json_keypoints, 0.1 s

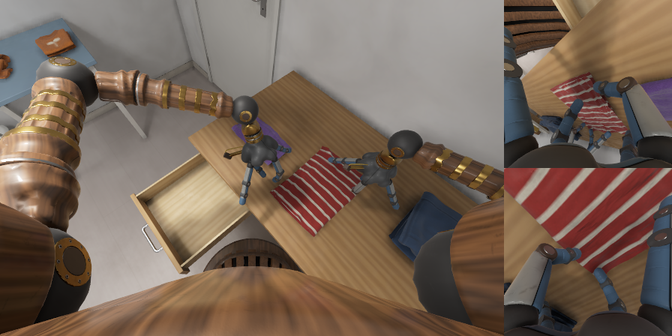R 431 -432 799, 0 0 -100, 72 -69 0, 43, tips 0 -31 179, 143 0 160, 0 31 179, -145 0 158. L 433 -64 862, -33 -30 -90, 53 73 -44, 35, tips 0 28 179, 146 0 157, 0 -27 179, -140 0 163. Base. Head 0 63. Camera 99 -2 1592, 45 0 -89, 0 -100 0
{"right": {"points": [431.2, -432.5, 918.9, 408.6, -410.9, 798.9, 453.9, -454.1, 798.9], "thumb": [0.0, -31.3, 178.9], "index": [143.4, 0.0, 160.0], "middle": [0.2, 30.9, 178.8], "ring": [-145.1, 0.2, 158.4]}, "left": {"points": [472.8, -28.0, 970.0, 448.1, -43.7, 850.4, 418.7, -83.9, 874.6], "thumb": [0.0, 27.5, 178.8], "index": [146.1, -0.2, 157.4], "middle": [0.1, -27.4, 178.8], "ring": [-139.9, -0.1, 162.9]}, "base": [0.0, 0.0, 0.000], "head": [0.002, 1.100]}

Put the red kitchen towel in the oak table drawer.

{"right": {"points": [430.0, -431.9, 925.4, 407.1, -410.0, 805.4, 452.8, -453.6, 805.4], "thumb": [0.0, -31.4, 178.9], "index": [146.6, 0.0, 156.7], "middle": [0.2, 31.5, 178.8], "ring": [-146.0, 0.2, 157.9]}, "left": {"points": [474.8, -43.9, 977.0, 451.5, -53.9, 856.5, 427.3, -98.9, 877.5], "thumb": [0.0, 27.7, 178.8], "index": [145.7, -0.2, 157.9], "middle": [0.1, -27.5, 178.7], "ring": [-145.5, -0.1, 157.2]}, "head": [0.004, 1.099]}
